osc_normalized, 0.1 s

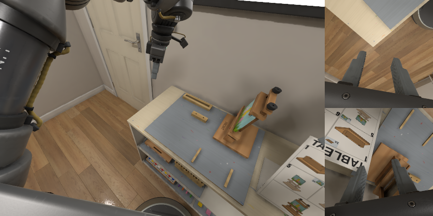R 362 -419 1080, 9 15 -98, -28 95 13, 43. L 581 113 1106, -4 19 -98, -100 -4 3, 43. Camera 129 12 1381, 68 11 -73, 15 -99 0

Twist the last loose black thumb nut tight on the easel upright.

done
